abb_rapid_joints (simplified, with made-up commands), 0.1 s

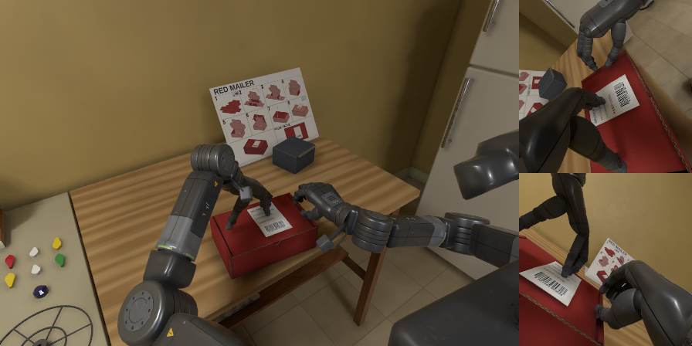R joints 60 24 -68 123 -11 -84 67, 530 -9 943, 66 10 -75, 74 11 66, 18, tips 15 30 124, 21 64 125, 4 63 125, -12 64 121, -27 66 109. L joints 78 32 -51 84 -96 89 146, 552 131 940, 5 13 -99, -21 97 11, 96, tips 15 13 123, 21 -103 125, 2 -109 125, -12 -108 121, -28 -105 102. Torso joints 220. Base. Camera -10 342 1496, 75 -32 -57, -40 -91 -2
T_ROB_R: MoveAbsJ [60.4,23.8,-68.0,122.6,-11.4,-83.8,67.1], v10, fine, tool0;
T_ROB_R: g_MoveTo 18.5;
T_ROB_R: Set_thumb [15.1,29.9,124.0];
T_ROB_R: Set_index [20.9,63.5,124.8];
T_ROB_R: Set_middle [3.8,63.2,125.0];
T_ROB_R: Set_ring [-12.4,63.7,121.2];
T_ROB_R: Set_little [-27.1,65.6,109.3];
T_ROB_L: MoveAbsJ [78.5,31.7,-50.8,84.0,-95.7,89.1,145.9], v10, fine, tool0;
T_ROB_L: g_MoveTo 96.0;
T_ROB_L: Set_thumb [14.7,13.1,122.7];
T_ROB_L: Set_index [21.0,-103.2,125.0];
T_ROB_L: Set_middle [2.1,-108.6,124.6];
T_ROB_L: Set_ring [-12.5,-108.1,121.1];
T_ROB_L: Set_little [-28.2,-105.3,101.7];
Set_torso [219.9];
Set_base [0.0,0.0,0.0];

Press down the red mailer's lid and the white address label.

T_ROB_R: MoveAbsJ [59.3,24.0,-68.6,122.1,-12.9,-83.0,67.7], v80, fine, tool0;
T_ROB_R: Set_thumb [15.2,29.8,124.0];
T_ROB_R: Set_index [20.9,63.6,124.8];
T_ROB_R: Set_middle [3.8,63.8,124.9];
T_ROB_R: Set_ring [-12.4,63.5,121.2];
T_ROB_R: Set_little [-27.1,65.7,109.3];
T_ROB_L: MoveAbsJ [77.1,35.3,-50.4,88.7,-94.9,90.5,147.4], v200, fine, tool0;
T_ROB_L: Set_thumb [14.8,12.8,122.7];
T_ROB_L: Set_index [21.6,-107.8,123.2];
T_ROB_L: Set_middle [2.9,-102.0,126.5];
T_ROB_L: Set_ring [-12.4,-108.2,121.1];
T_ROB_L: Set_little [-28.4,-105.0,102.0];
